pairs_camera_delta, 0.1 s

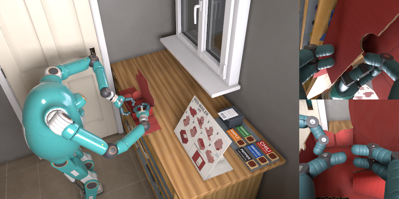R -62 38 2007, -13 -57 81, 98 -20 2, 8, tips 0 -13 129, 12 11 131, -12 13 131. L -127 71 2019, 76 51 42, 49 -86 16, 45, tips 0 32 130, 12 -30 131, -12 -31 131. Base. Camera 1389, -8 -77 -64

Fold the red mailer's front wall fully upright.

R: position x=+2 y=+18 z=+13 rotation rx=+0.7 ry=+0.3 rz=-0.5 grip=+1 index index_x=+0 index_y=+0 index_z=-1 middle middle_x=+0 middle_y=+3 middle_z=+2 | L: position x=+3 y=-1 z=+3 rotation rx=+0.0 ry=-0.2 rz=-0.2 grip=-3 thumb thumb_x=+0 thumb_y=+0 thumb_z=+1 index index_x=+0 index_y=+0 index_z=+1 middle middle_x=+0 middle_y=+6 middle_z=-1 | base forward=+0 left=+0 turn_left=+0.0
